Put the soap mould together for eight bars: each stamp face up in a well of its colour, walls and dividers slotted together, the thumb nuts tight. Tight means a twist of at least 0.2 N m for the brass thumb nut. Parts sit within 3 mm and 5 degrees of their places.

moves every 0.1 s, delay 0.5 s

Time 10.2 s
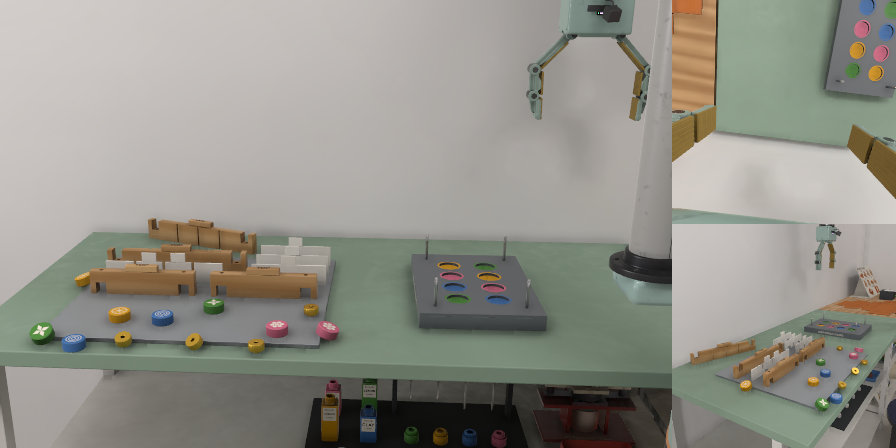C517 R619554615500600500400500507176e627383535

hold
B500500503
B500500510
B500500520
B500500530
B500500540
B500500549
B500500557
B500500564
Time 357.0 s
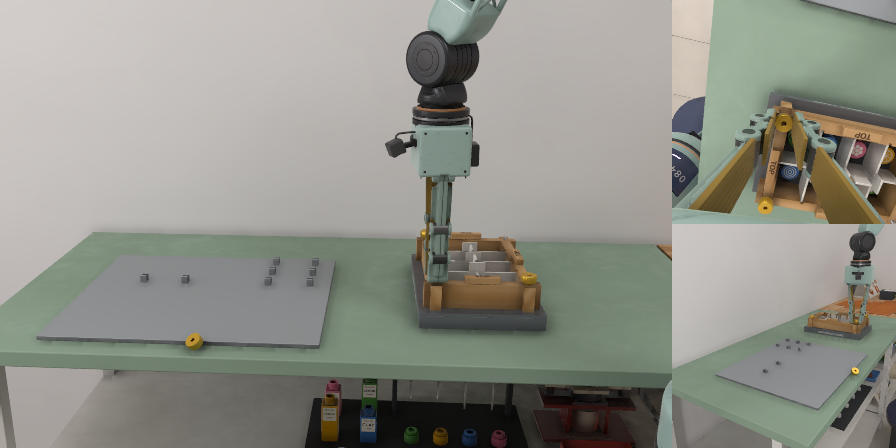C517 R538604543501600500507500600024e583422494

hold
R500500500
hold
hold
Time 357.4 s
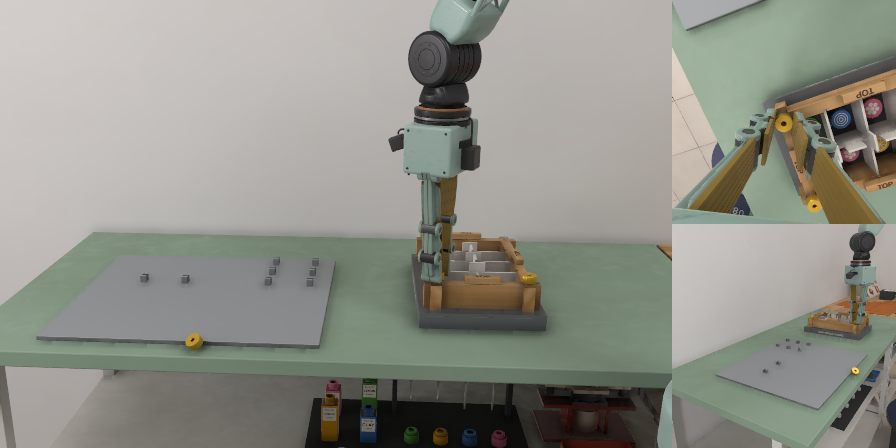C517 R538604543500600500552500585030e584422494

hold
hold
hold
R500500500500483500500
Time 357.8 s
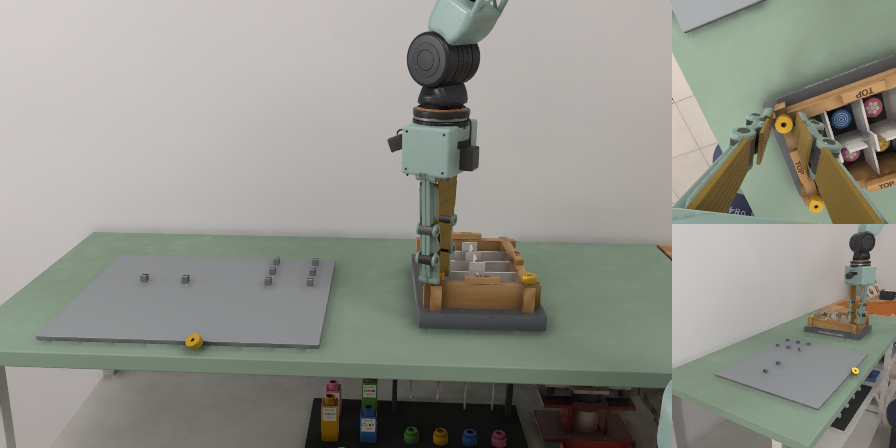C517 R538604543500600500552500585034e584422494

R500500500500466500500
R500500500500460500500
R500500500500460500500
R500500500500460500500
R500500500500461500500
R501500500500461500500
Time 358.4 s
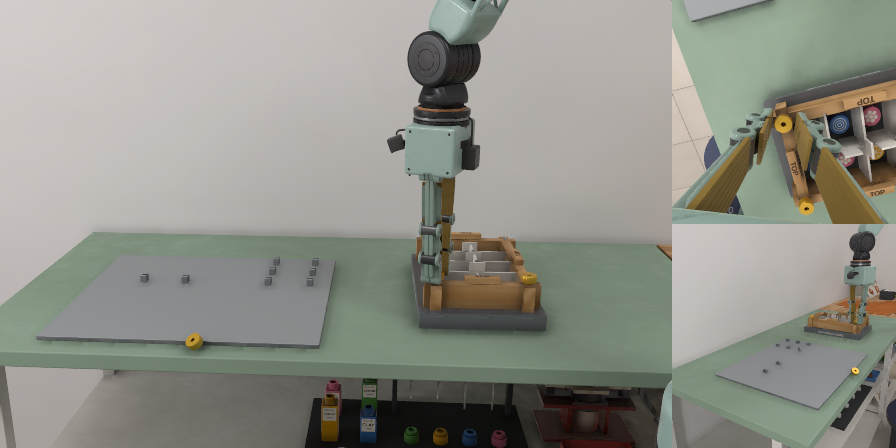C517 R538604543500600500536500593034e584422494

R501500500500461500500
R500500500500460500500
R500500500500460500500
R500500500500461500500
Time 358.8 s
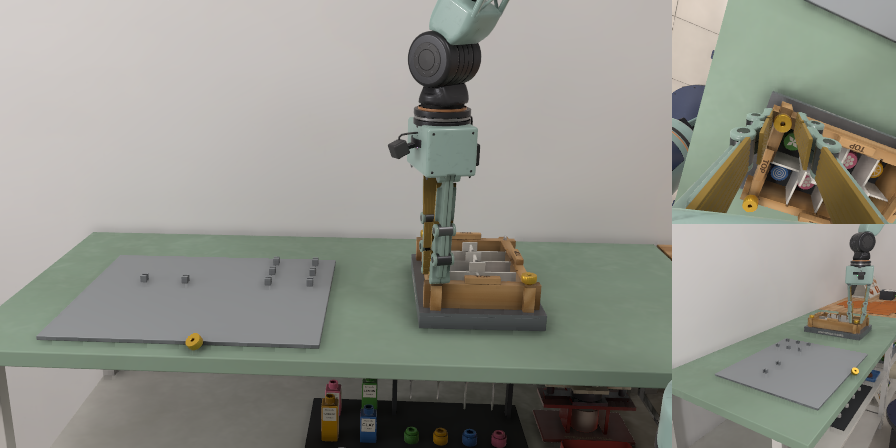C517 R538604543500600501476499597034e584422494

R500500500500461500500
R500500500500461499500
R500500500500461499500
R500500500500461500500
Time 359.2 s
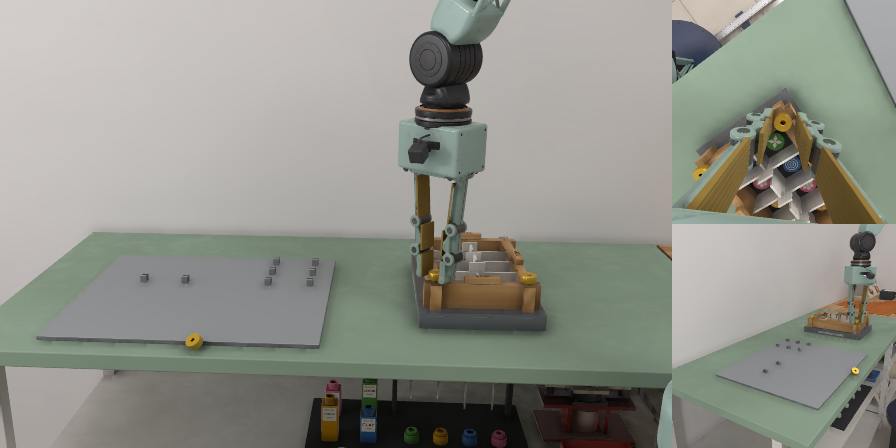C517 R538604543500600501424499565034e584422494

R500500500500460500500
R500500500500460500500
R500500500500461500500
R500500500500461500500
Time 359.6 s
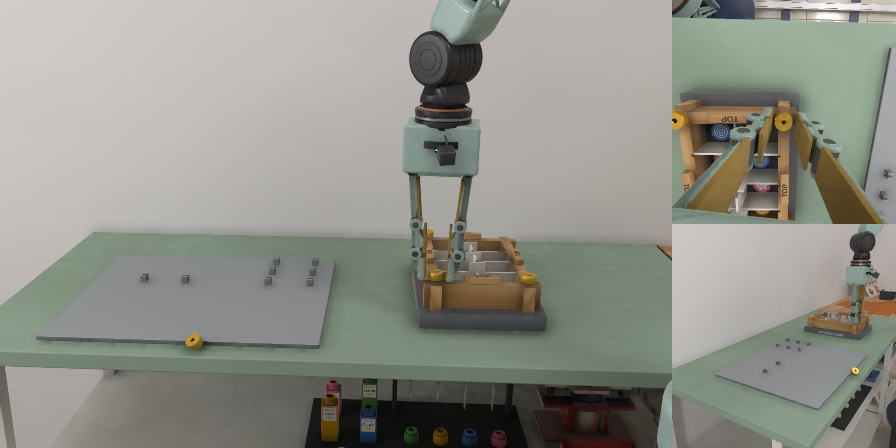C517 R538604543500600500401500511034e584422494

R500500500500461500500
R500500500500461500500
R500500500500460500500
R500500500500460500500
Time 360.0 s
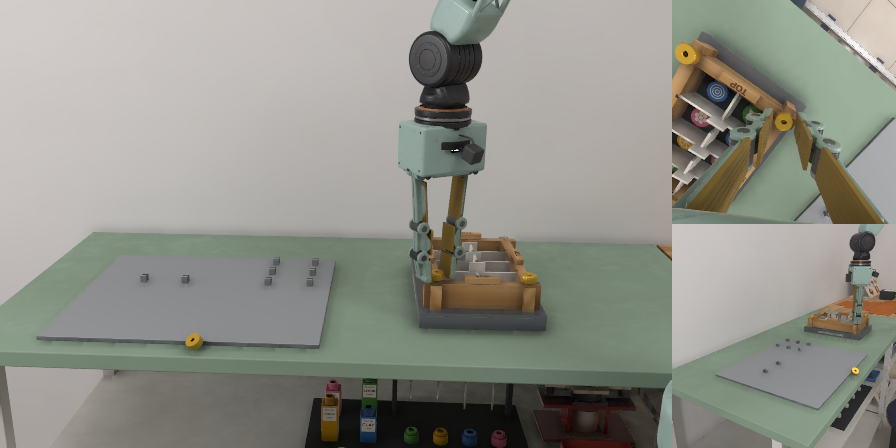C517 R538604543500600500413500452034e584422494

R500500500500461500500
R500500500500461500500
R500500500500460500500
R500500500500460500500
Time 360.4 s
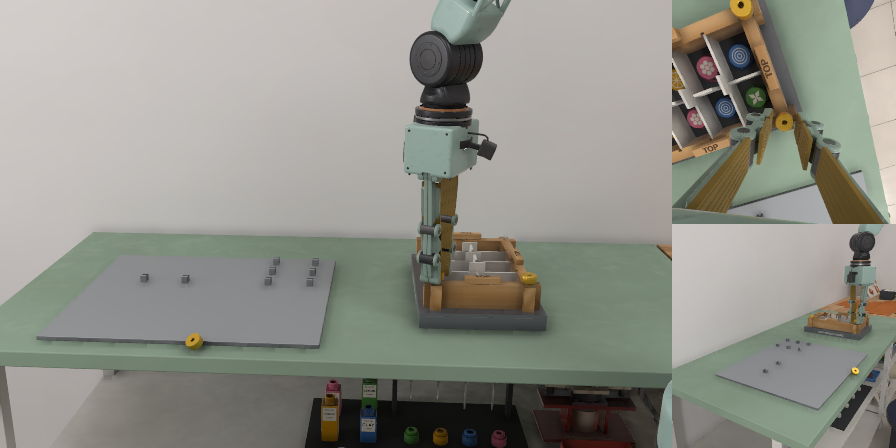C517 R538604543500600500456500410034e584422495

R500500500500461500500
R500500500500461500500
R500500500500461500500
R500500500500461500500
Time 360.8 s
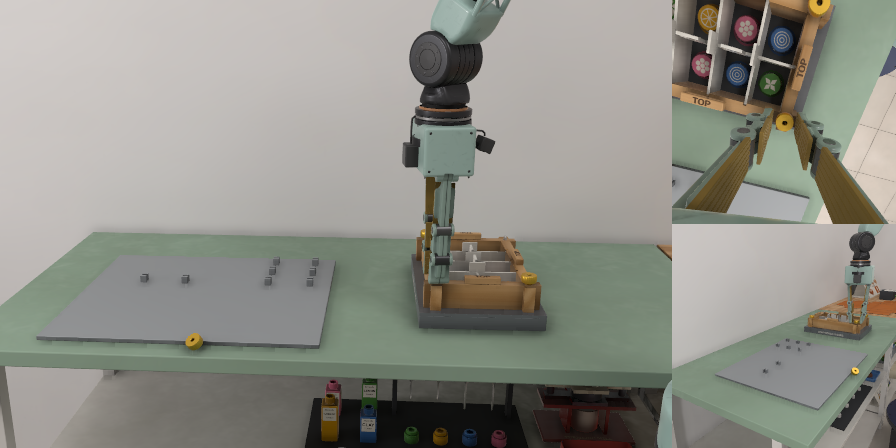C517 R538604543500600500515500401034e584422495

R500500500500461500500
R501500500500460500500
R501500500500460500500
R500500500500461500500
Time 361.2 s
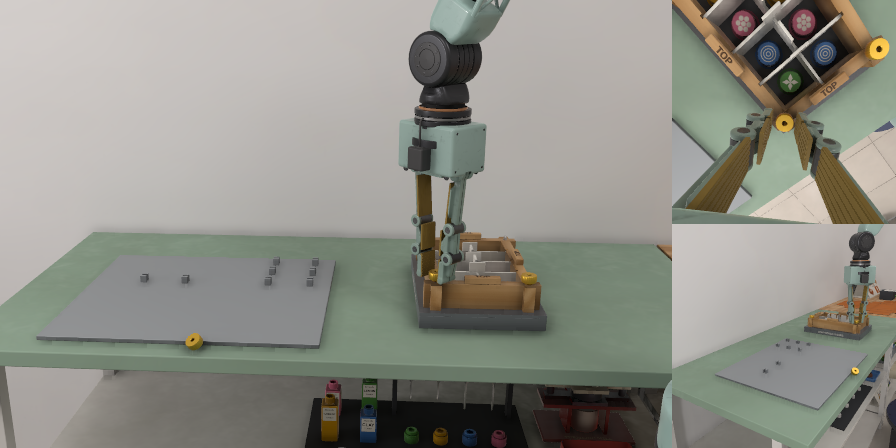C517 R538604543500600499569500428034e584422495

R500500500500461500500
R500500500500461500500
R500500500500466501500
R500500500500481500500
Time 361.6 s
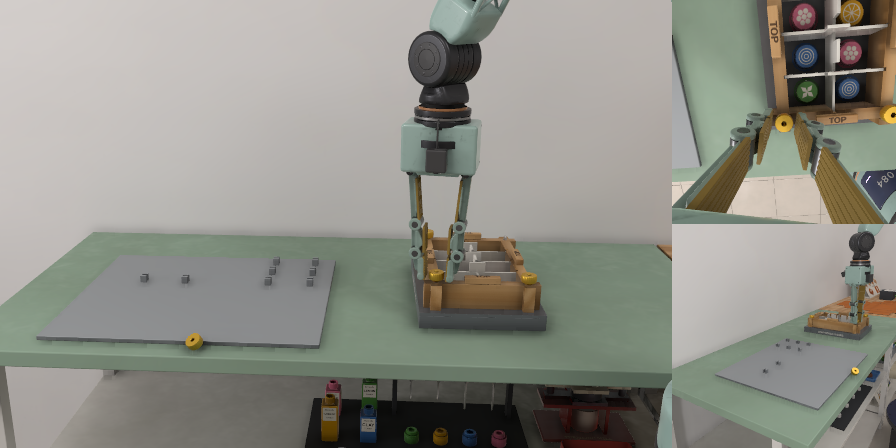C517 R538604543500600500598500481034e584422495

R500500500500494500500
hold
R500500500500501500466
R500500500
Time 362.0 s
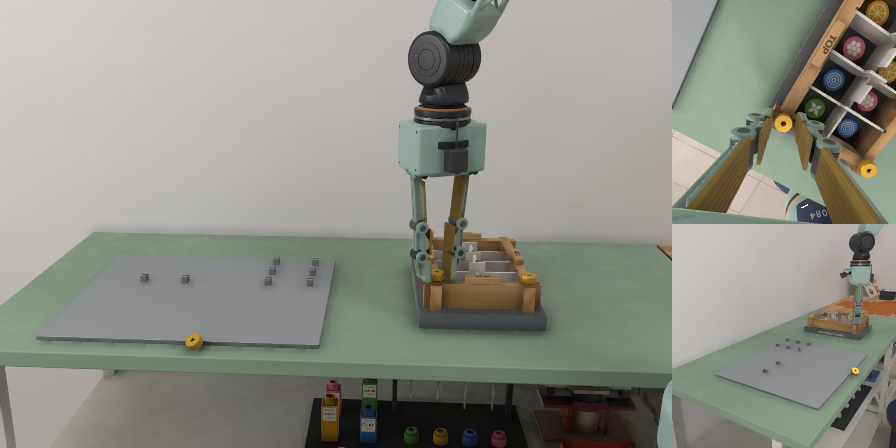C517 R538604543500600500592500539034e584422495

hold
hold
hold
hold
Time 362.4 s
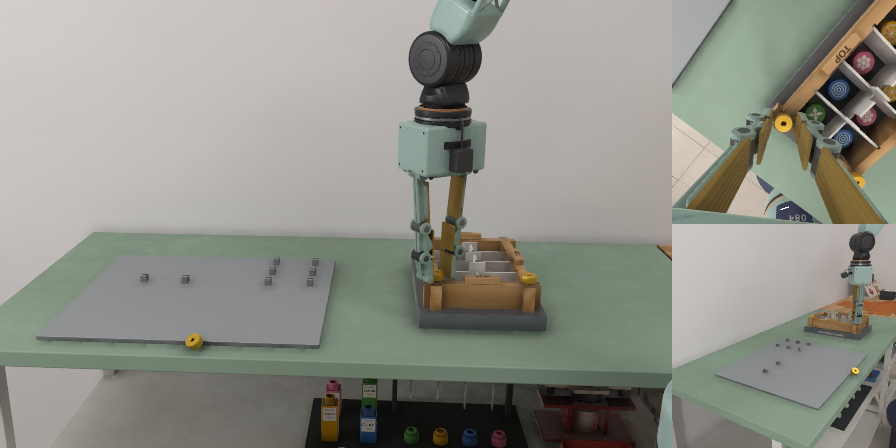C517 R538604543500600500587500549034e584422495

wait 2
R500500500500517500500
R500500500500534500500
R500500500500539500500
R500500500500539500500
R500500500500539500500
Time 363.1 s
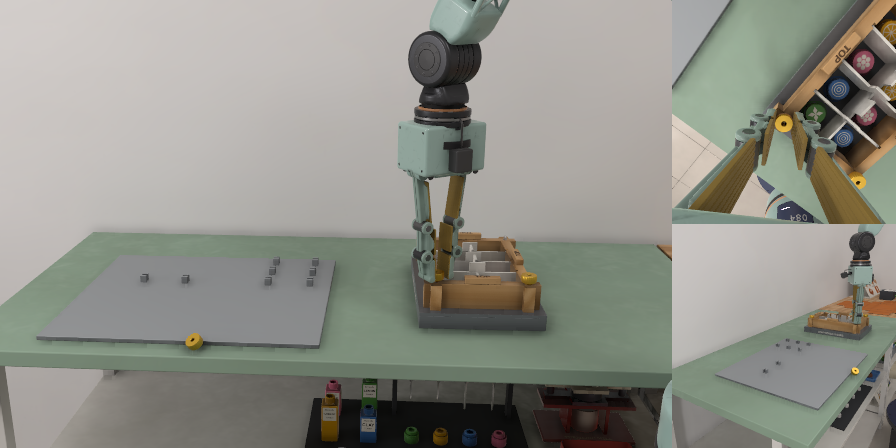C517 R538604543500600500587500549024e584422495

R500500500500540500500
R500500500500540500500
R500500500500539500500
R500500500500539500500
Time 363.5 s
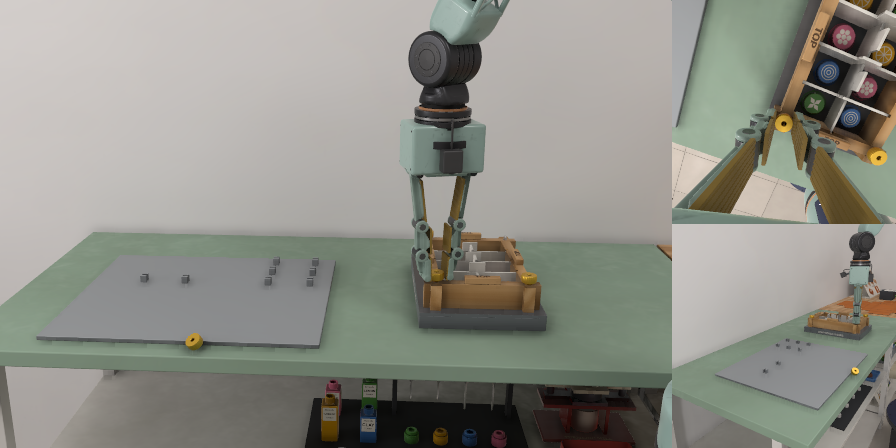C517 R538604543500600500599500510024e584422495

R500500500500540500500
R500500500500540500500
R499500500500539500500
R499500500500539500500
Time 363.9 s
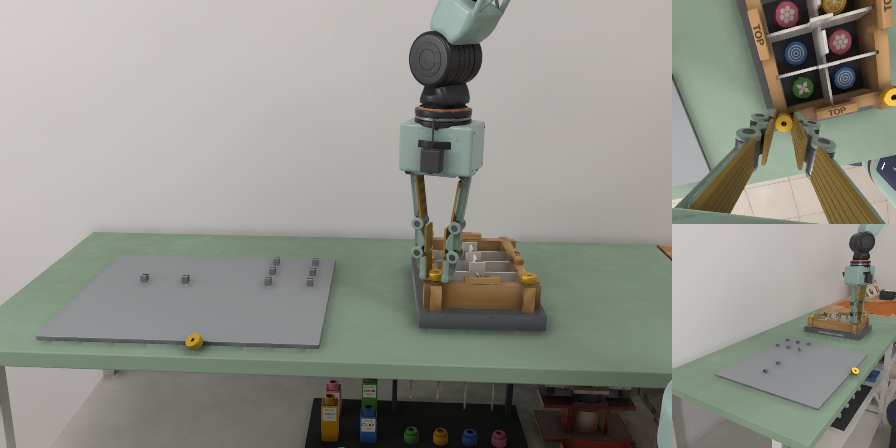C517 R538604543500600500587500451024e584422495

R499500501500540500500
R499500501500540500500
R499500501500539500500
R499500501500539500500
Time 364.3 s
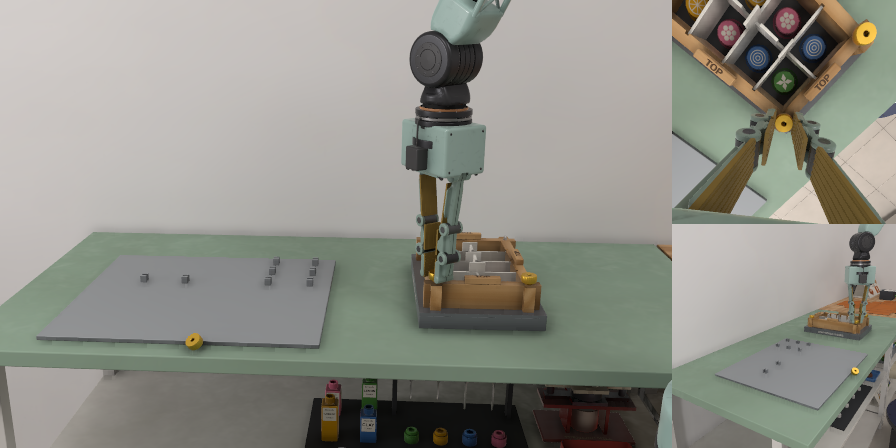C517 R538604543500600500543500410024e584422495

R499500501500540500500
R499500501501540500500
R500500501501539500500
R500500501501539501500
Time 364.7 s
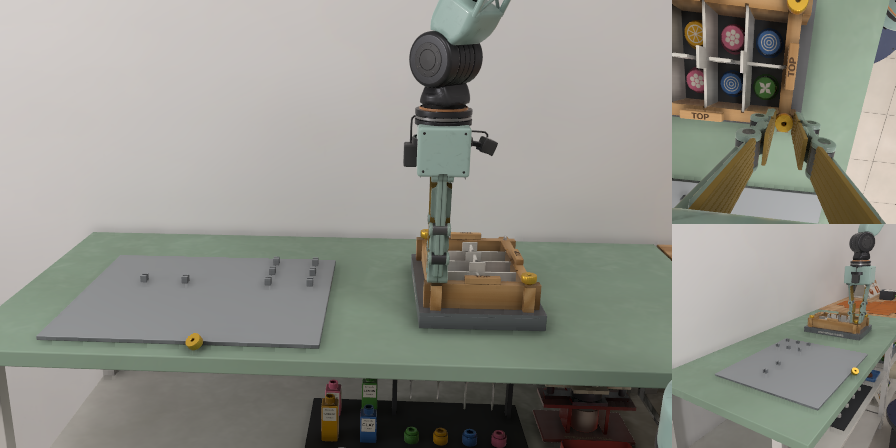C517 R538604543500600500484500401024e584422495

R500500501500539501500
R500500501500540500500
R500500501500540500500
R500500501500539500500
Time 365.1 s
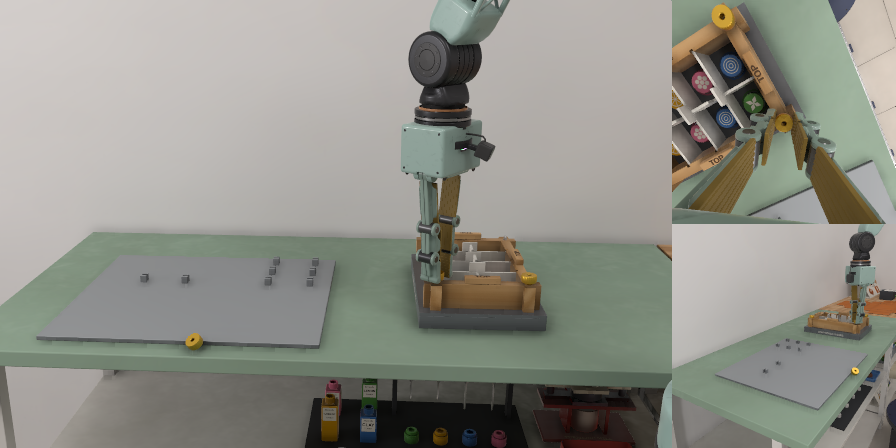C517 R538604543500600500430500428024e584422495

R500500501500539500500
R500500501500540500500
R500500501501540500500
R500500501501539500500
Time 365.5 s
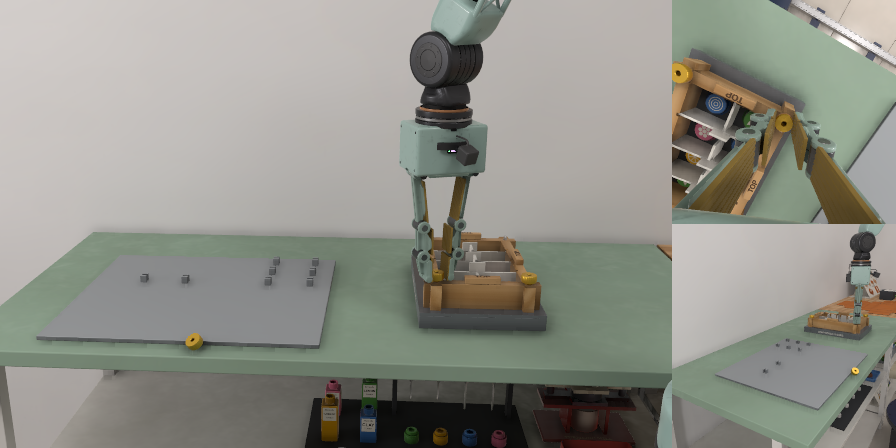C517 R538604543500600500402500481024e584422494

R500500501500539500500
R500500501500539500500
R501500501500540500500
R501500501500539500500
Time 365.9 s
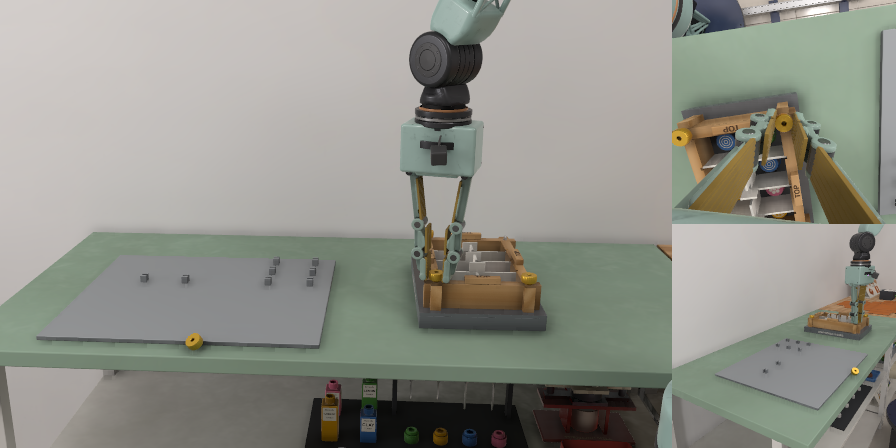C517 R538604543500600500409500541024e584422495

R501500501500539500500
R500500501500540500500
R500500501500540499500
R501500501500539500500
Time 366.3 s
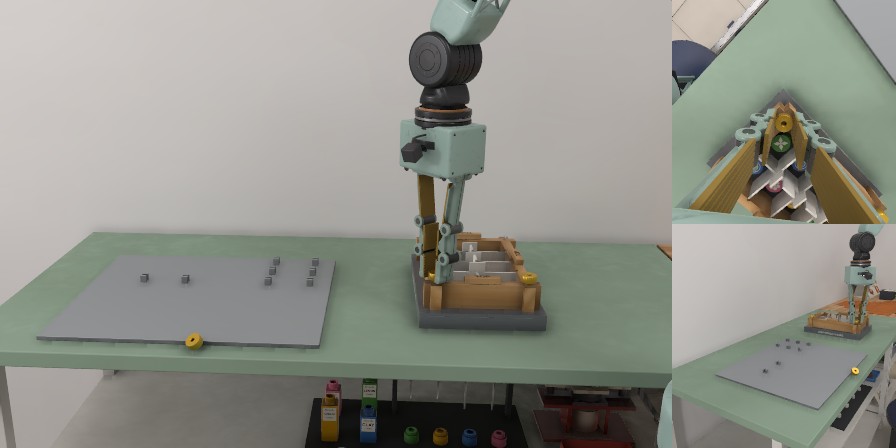C517 R538604543500600500449500586024e584422495

R501500501500534500510
R501500500501520500500
hold
hold
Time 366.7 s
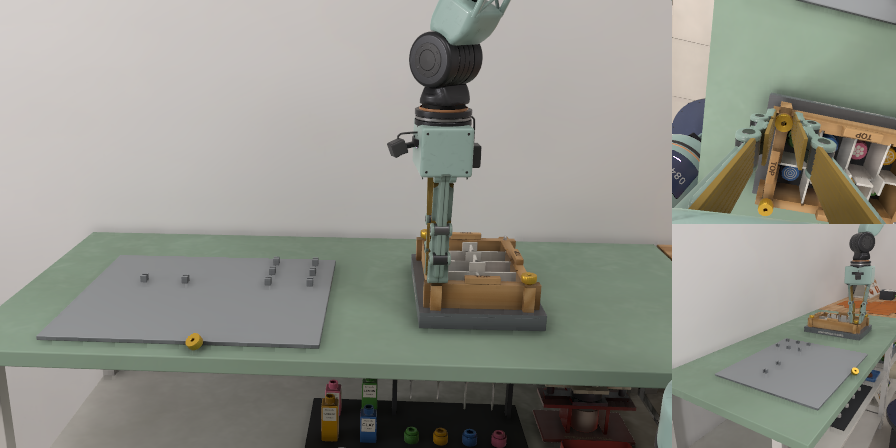C517 R538604543500600500507500600024e584422495

hold
hold
hold
R500500500
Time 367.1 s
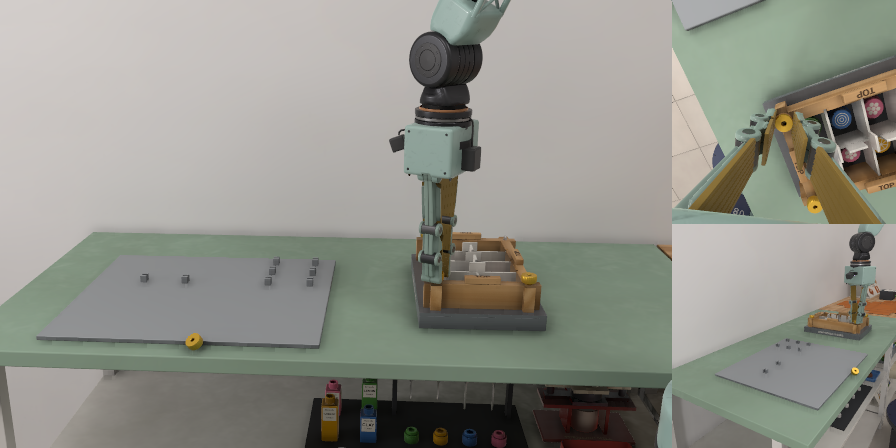C517 R538604543500600500552500585024e584422495

hold
hold
R500500500500483500500
R500500500500466500500
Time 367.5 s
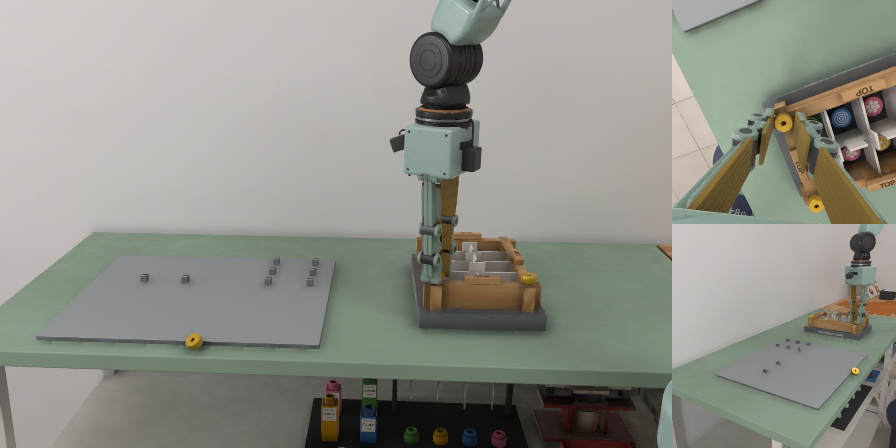C517 R538604543500600500553500585034e584422494

R500500500500460500500
R500500500500460500500
R500500500500460500500
R500500500500461500500
R500500500500461499500
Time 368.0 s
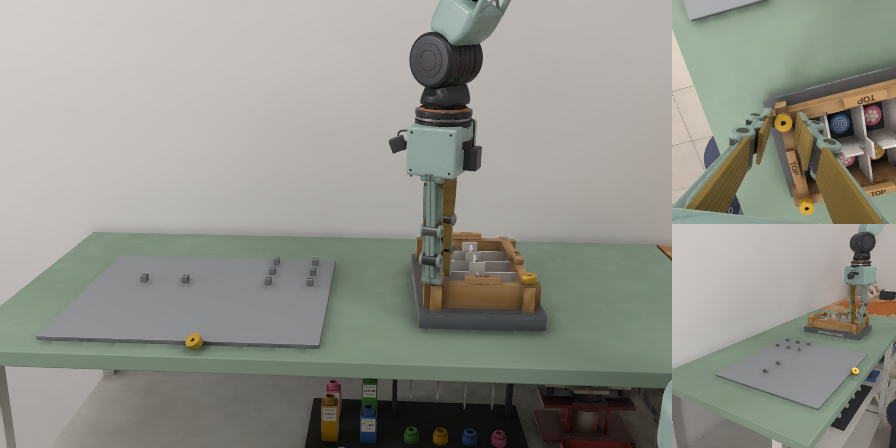C517 R538604543500600500536500593035e584422494

R500500500500461499500
R499500500500461500500
R500500500500460500500
R500500500500460500500
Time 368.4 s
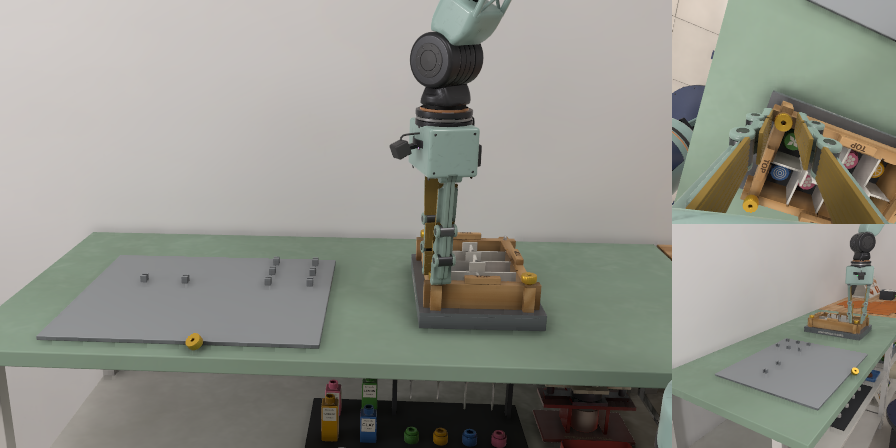C517 R538604543500600500476500597035e584422494

R500500500500461500500
R500500500500461500500
R500500500500461500500
R500500500500461500500
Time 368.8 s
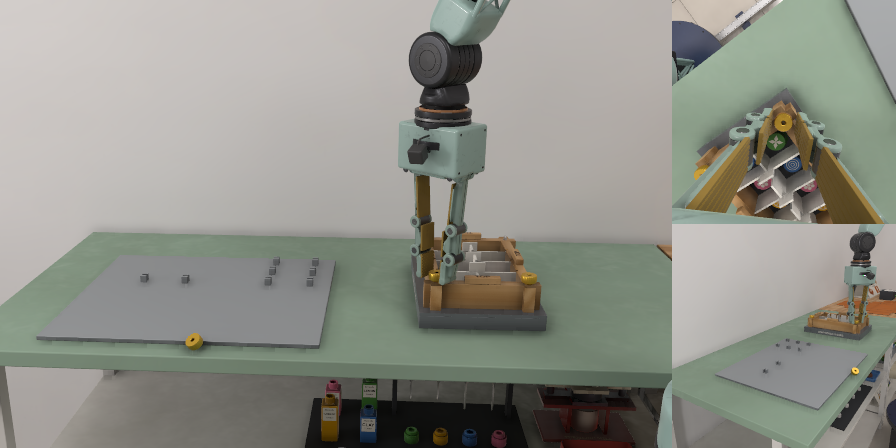C517 R538604543500600500425500566035e584422494

R500500500500461500500
R500500500500460500500
R500500500500460500500
R500500500500461500500
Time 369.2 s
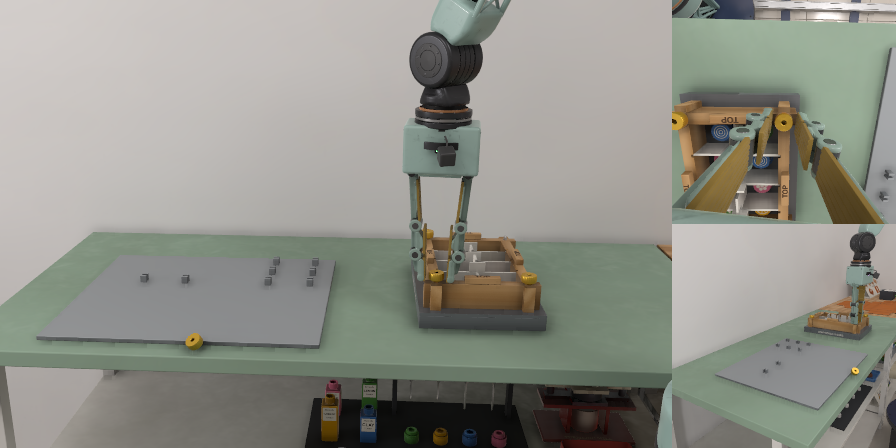C517 R538604543500600500401500511035e584422494

R500500500500461500500
R500500500500461500500
R500500500500460500500
R500500500500460500500
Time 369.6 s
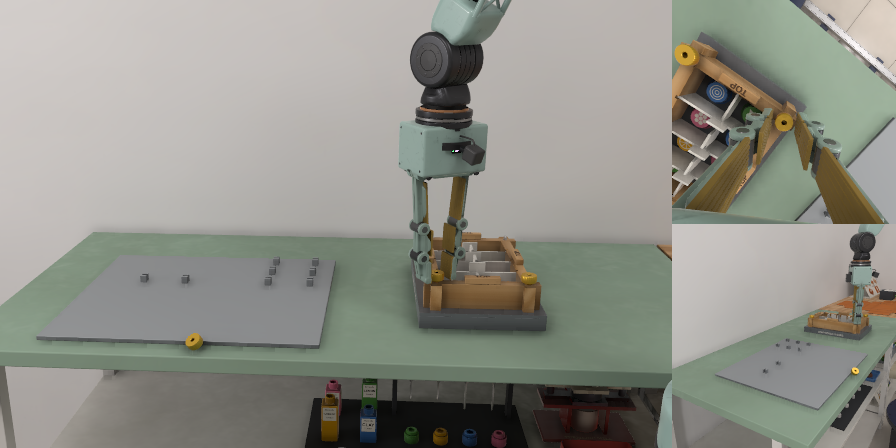C517 R538604543499600500412500452035e584422494

R500500500500461500500
R499500501501461500500
R499500501501461500500
R500500500500461500500
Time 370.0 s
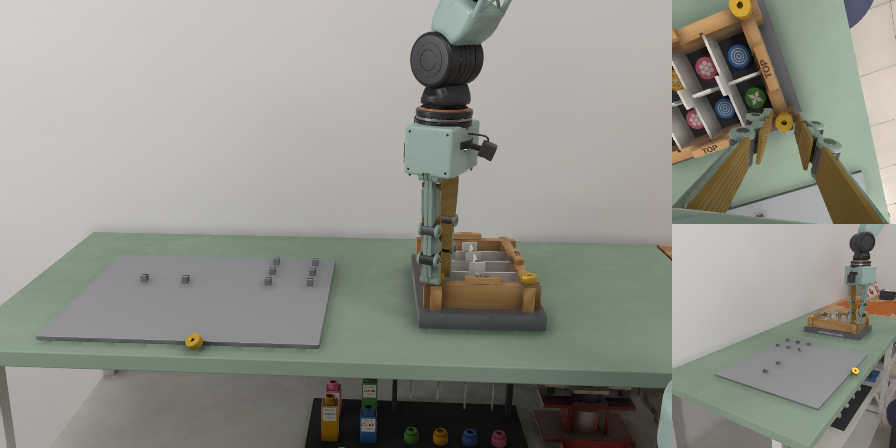C517 R538604543499600500455499410035e584422495

R500500500500460500500
R500500500500460500500
R500500500500461500500
R500500500500461500500
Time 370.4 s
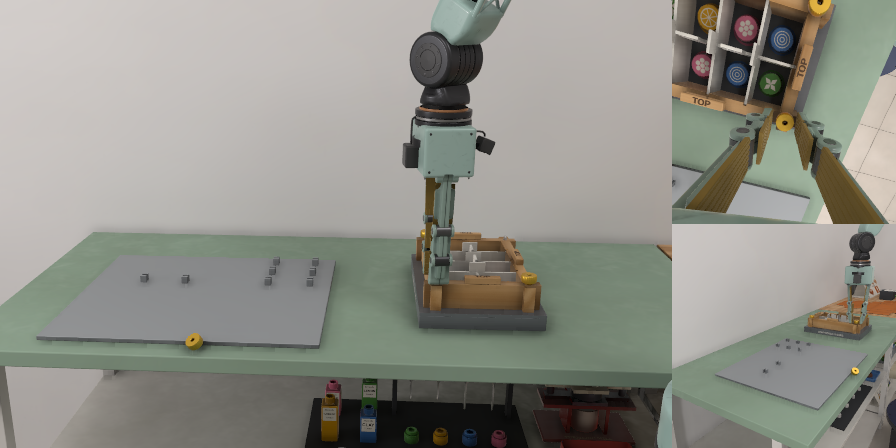C517 R538604543499600500515500401035e584422495

R500500500500461500500
R500500500500461500500
R500500500500461500500
R500500500500460500500
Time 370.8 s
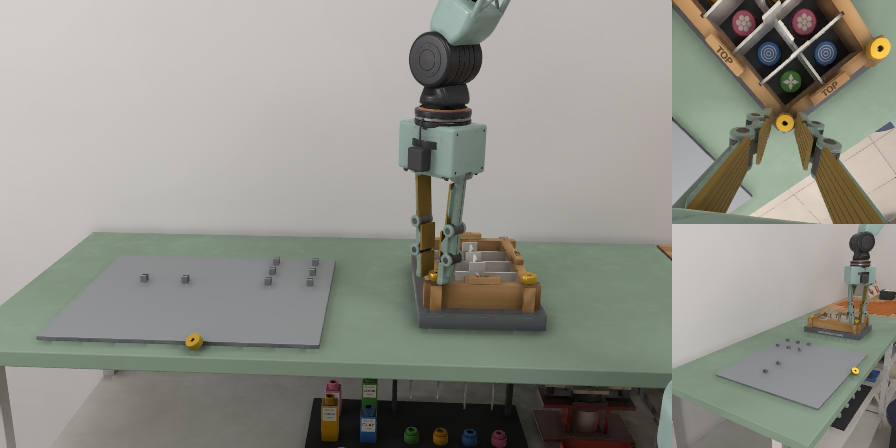C517 R538604543500600500569500428035e584422495

R500500500500460500500
R500501500500461500500
R500500500500466500500
R500500500500481500500
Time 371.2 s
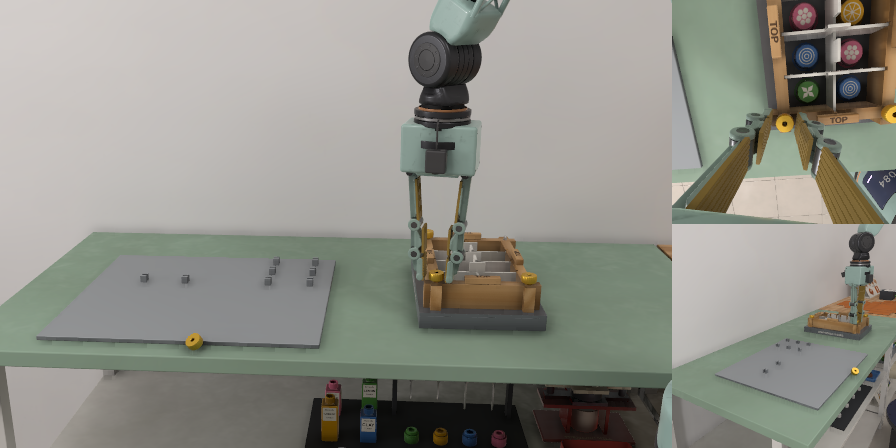C517 R538604543500600499598500480035e584422495

hold
R500500500500500500500
R500500500500500500465
hold
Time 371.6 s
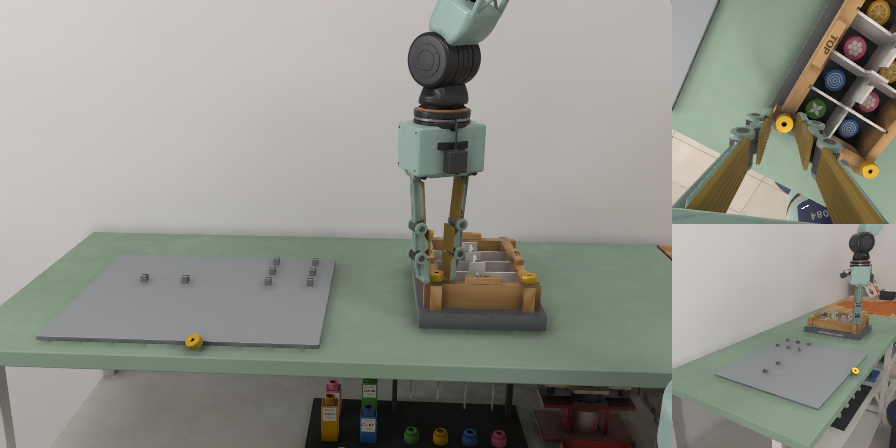C517 R538604543500600500592500539035e583422495

hold
hold
hold
hold
R499500500500517500500
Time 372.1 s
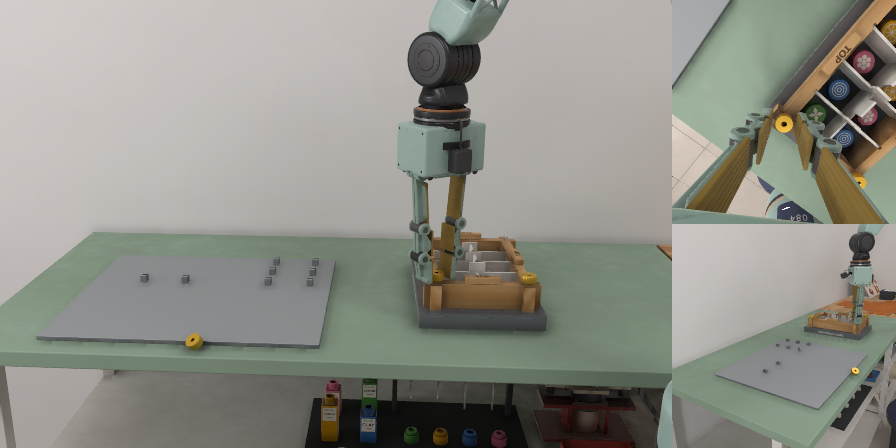C517 R538604543500600500587500549034e583422495

R499500500500534500500
R499500500500540500500
R499500500500540500500
R499500500500540500500
R499500500500540500500
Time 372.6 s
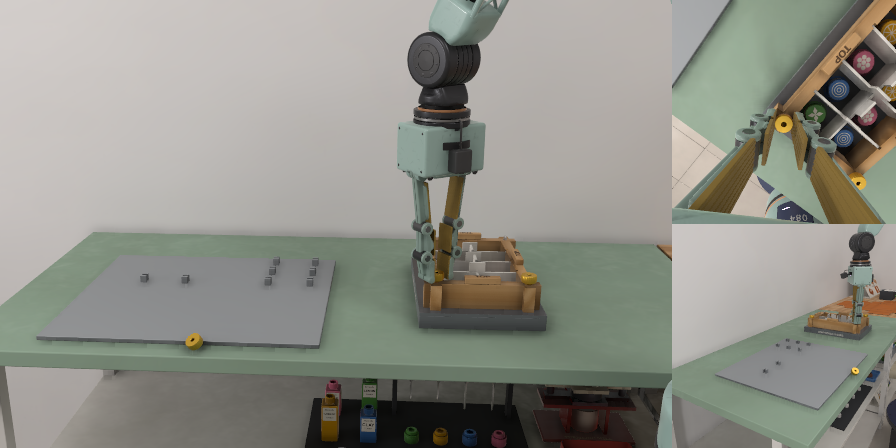C517 R538604543501600500587500549024e583422495

R499500500500540500500
R498500500500541500500
R498500500500541500500
R498500500500540500500
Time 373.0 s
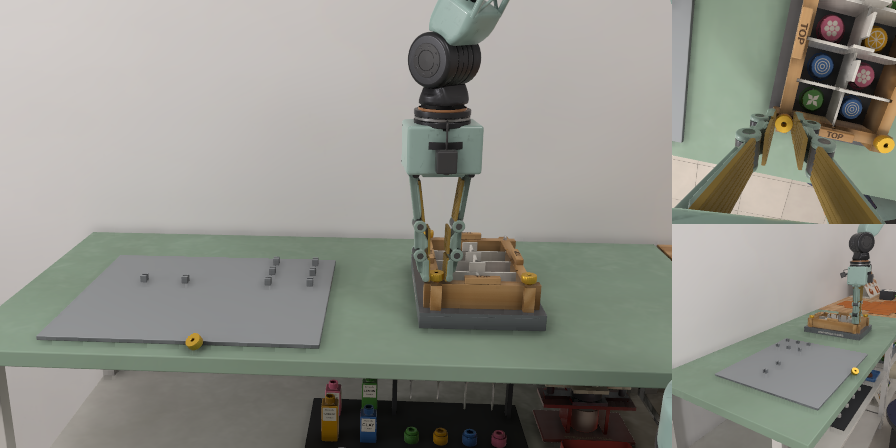C517 R538604543500600500600500495024e584422495

R498500500500540501500
R498500500500540501500
R498500500500540501500
R498500500500540500500
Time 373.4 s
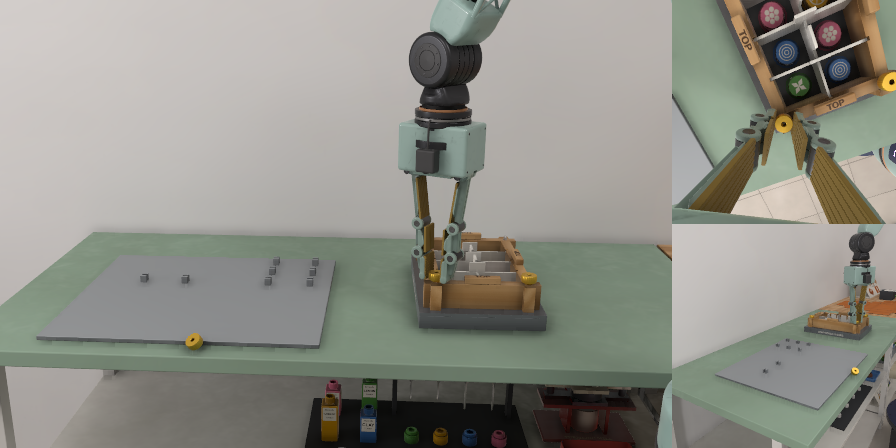C517 R538604543500600500579500438024e584422495

R497500501500540500500
R497500501500540501500
R498500501501540502500
R498500501501540501500
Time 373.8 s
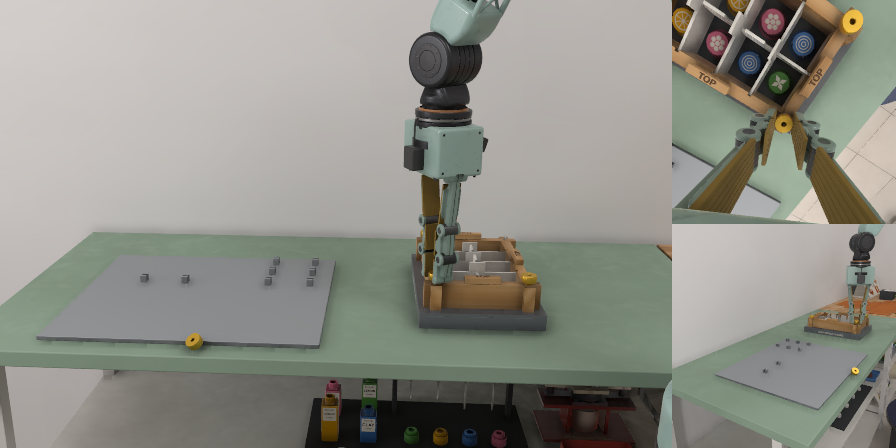C517 R538604543500600500529500404024e584422495

R498500501500540500500
R498500501500540500500
R498500501501540501500
R498500502501540501500
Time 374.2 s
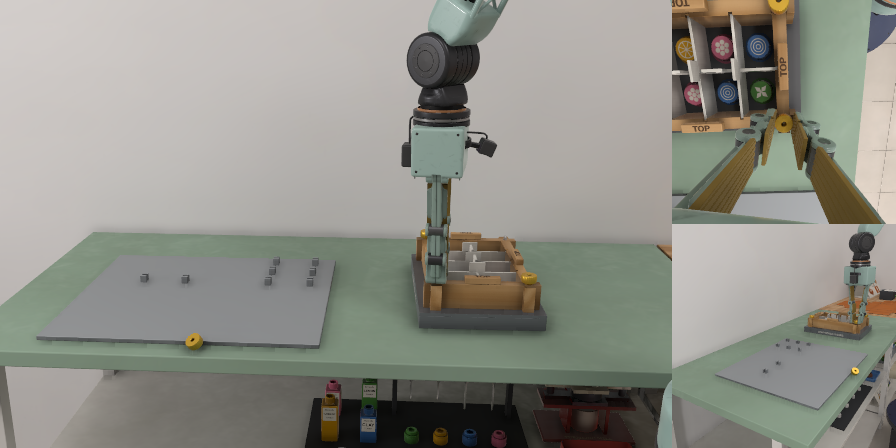C517 R538604543501600499469500405024e583422495

R498500502500540501500
R498500502500540501500
R498500502501540501500
R499500502501540500500
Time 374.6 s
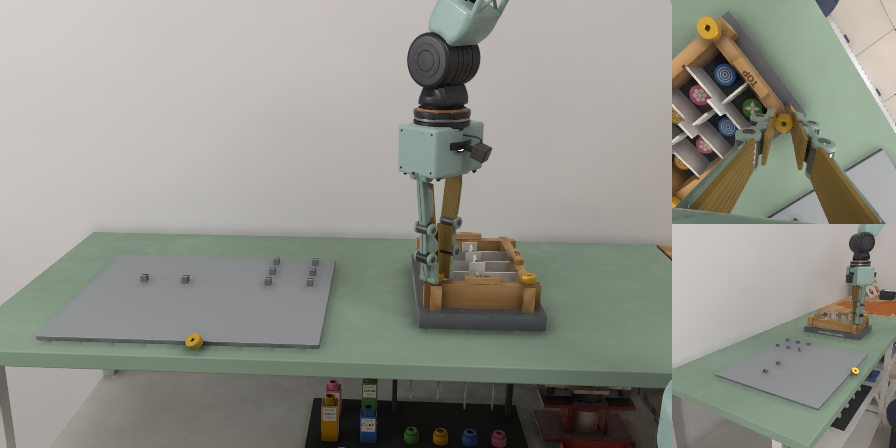C517 R538604543501600499420500439024e583422495

R499500502501540500500
R499500502500540501500
R499500502500540501500
R499500502501541500500
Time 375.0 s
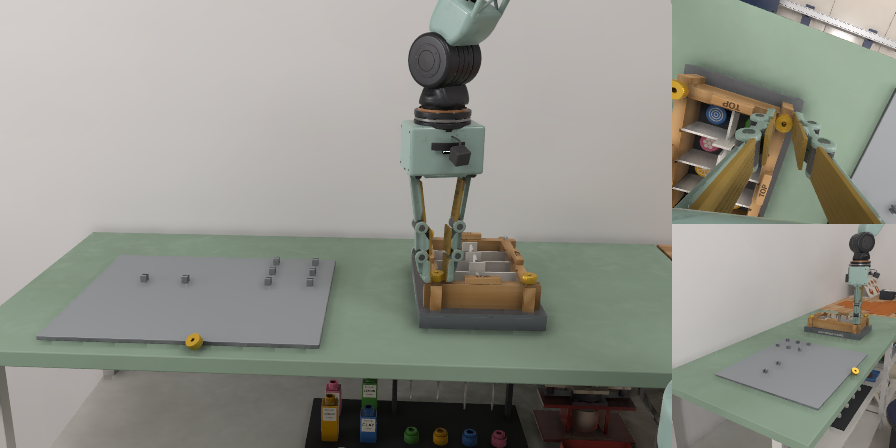C517 R538604543500600499400500496024e583422495

R499500501501540499500
R499500501501540500500
R500500501500540502500
R500500501500540501500
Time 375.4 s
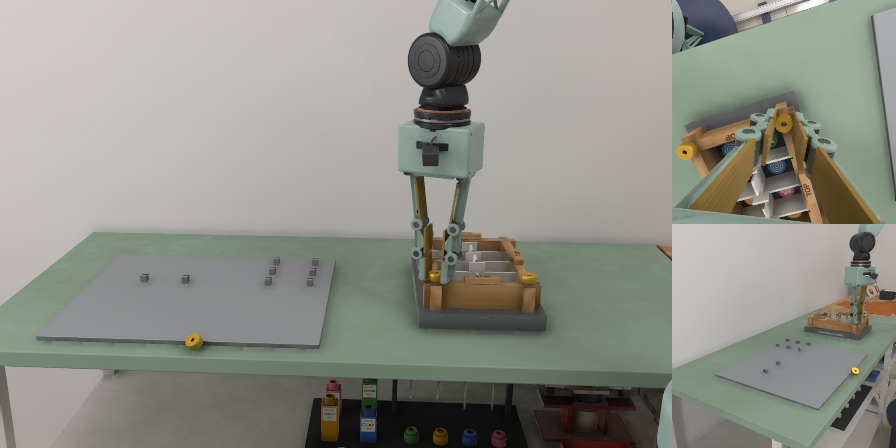C517 R538604543500600500416500554024e583422495

R500500501500540499500
R500500501500540499500
R500501501500540501500
R500501501501535501510
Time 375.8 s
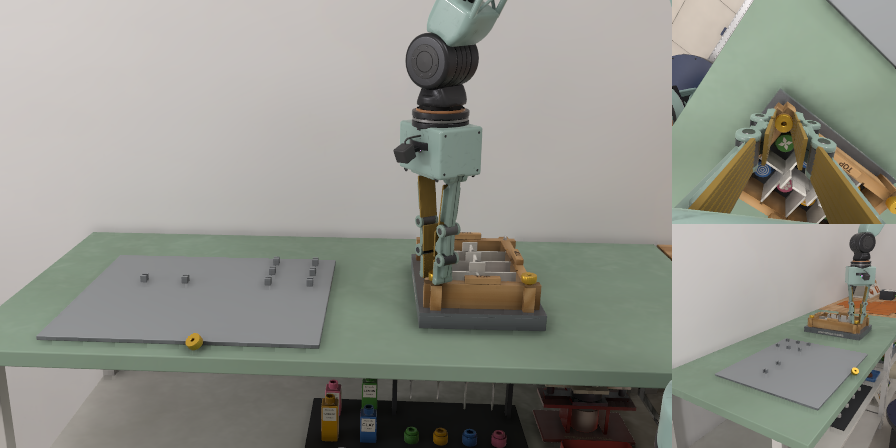C517 R538604543501600500462500592024e583422495

R499500500501520500509
hold
R501500500
hold
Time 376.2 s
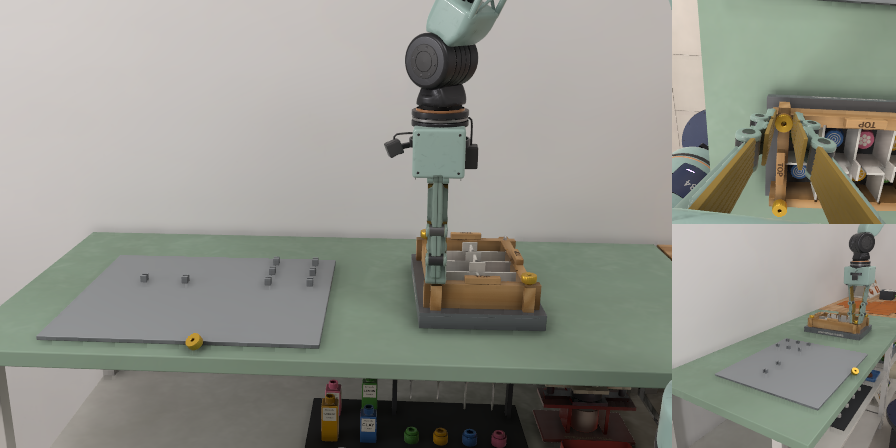C517 R538604543501600500522500598024e583422495

hold
hold
R500500500500483500500
R500500500500466500500
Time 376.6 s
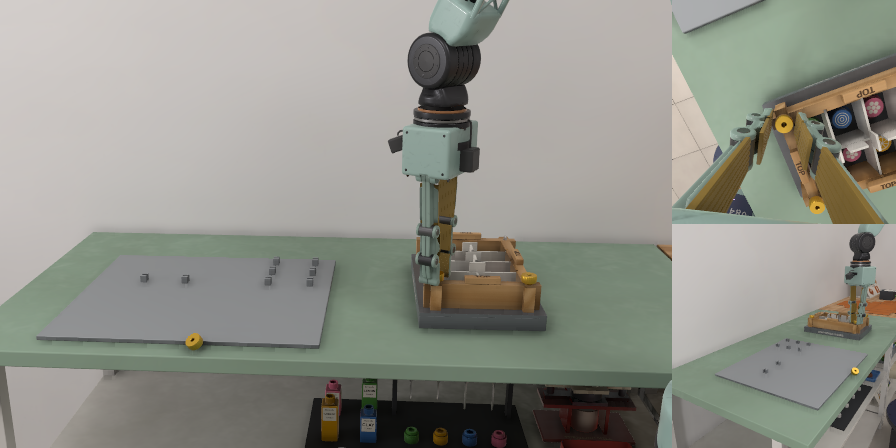C517 R538604543500600500553500585034e583422495

R500500500500460500500
R500500500500460500500
R500500500500460500500
R500500500500461500500
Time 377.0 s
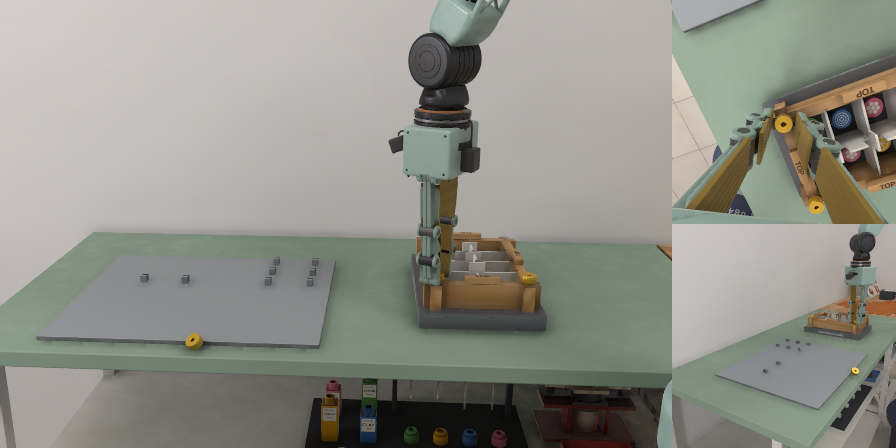C517 R538604543500600500550500587034e583422495

R500500500500461500500
R500500500500461500500
R500500500500460500500
R500500500500460499500
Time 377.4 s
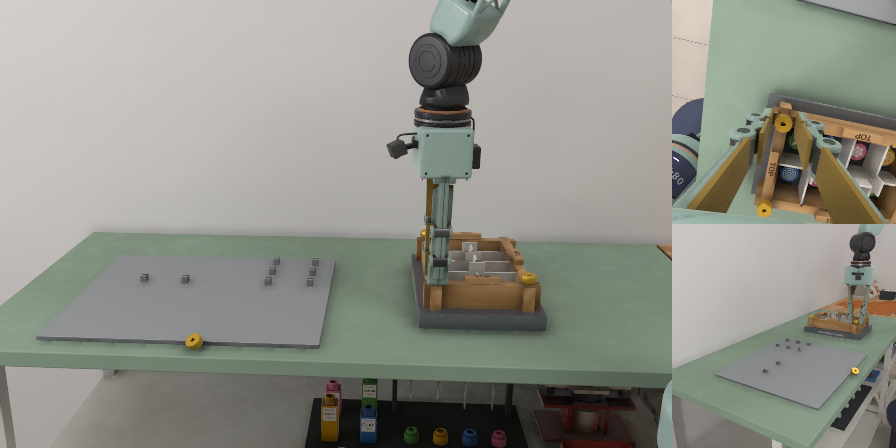C517 R538604543500600500491500600034e584422495

R500500500500461499500
R499500500500461500500
R500500500500461500500
R500500500500460500500
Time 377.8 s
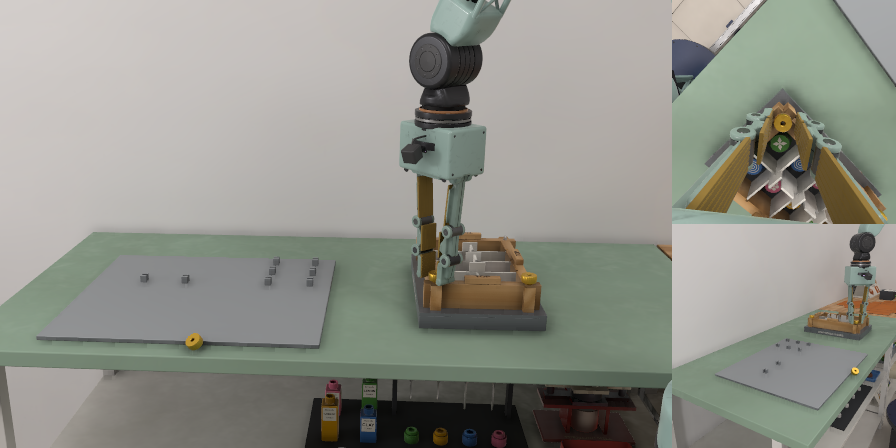C517 R538604543500600500436500577034e584422495

R500500500500460500500
R500500500500461500500
R500500500500461500500
R500500500500461500500
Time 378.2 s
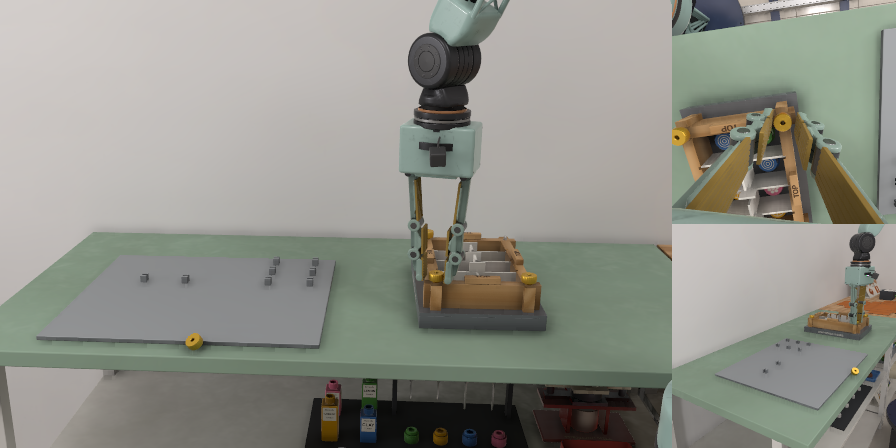C517 R538604543500600500403500526034e583422495

R500500500500461500500
R500500500500460500500
R500500500500460500500
R500500500500461500500
